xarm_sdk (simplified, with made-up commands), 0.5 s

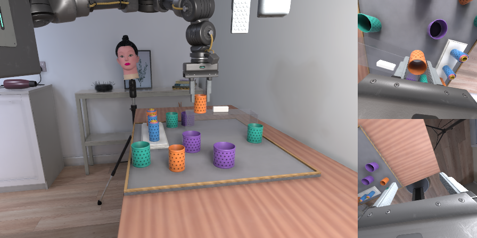R 574 -137 1134, 0 0 -100, 0 -100 0, 110. L 543 378 957, 1 0 -100, -98 -22 -1, 42. Camera 517 -375 1094, -6 96 -27, 100 6 -1
right.set_servo_cartesian([574.4, -136.6, 1134.1, -180.0, 0.1, 0.0])
right.set_gripper_position(850)
left.set_servo_cartesian([542.5, 378.2, 956.8, -179.3, 0.0, -77.5])
left.set_gripper_position(328)

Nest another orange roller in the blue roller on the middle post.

right.set_servo_cartesian([573.9, -136.3, 1134.2, -180.0, 0.0, 0.0])
left.set_servo_cartesian([421.4, 398.9, 960.7, -179.9, 0.0, -77.5])
left.set_gripper_position(305)
